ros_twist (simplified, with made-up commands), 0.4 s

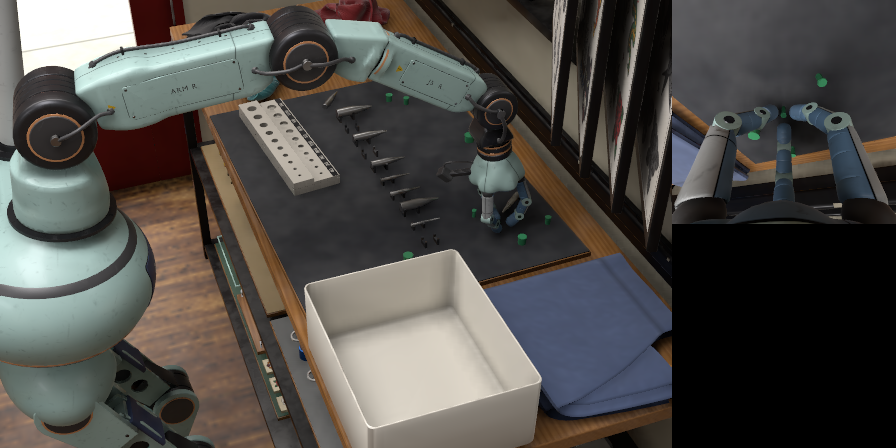R 691 -85 33, 13 -5 -99, 79 61 7, 17, tips 0 -16 146, 14 8 146, -14 8 146. Base. Camera -39 -1324 1151, 25 74 -62, 94 -34 -3

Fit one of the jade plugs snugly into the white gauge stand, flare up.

twist: {linear: {x: 0.000, y: 0.000, z: -0.002}, angular: {x: 0.00, y: 0.00, z: 0.00}}
gripper: {position: 0.008}
thumb: {thumb_x: 0.000, thumb_y: 0.012, thumb_z: 0.000}
index: {index_x: -0.010, index_y: -0.006, index_z: 0.000}
middle: {middle_x: 0.010, middle_y: -0.006, middle_z: -0.001}
cmd_vel: {linear: {x: 0.000, y: 0.000}, angular: {z: 0.000}}
